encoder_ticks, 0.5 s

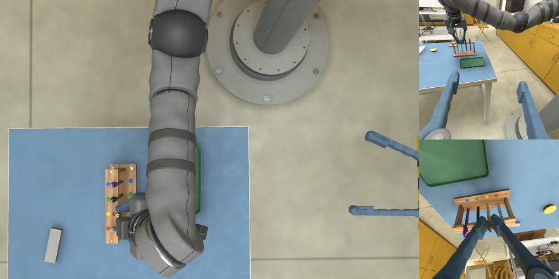R joints 57 -3 -20 57 42 -141 135, 704 -218 913, 15 -42 -89, 94 33 1, 9. L joints 29 61 -34 106 -71 70 -98, 478 181 987, 8 -93 -35, -99 -4 -11, 124. Camera 529 -104 1672, -3 0 -100, -32 95 1
2692,2015,1825,2700,2524,449,3581,9,2377,2747,1657,3249,1242,2846,934,124

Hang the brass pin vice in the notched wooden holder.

2696,2035,1807,2700,2545,460,3579,0,2377,2747,1657,3249,1242,2846,934,124
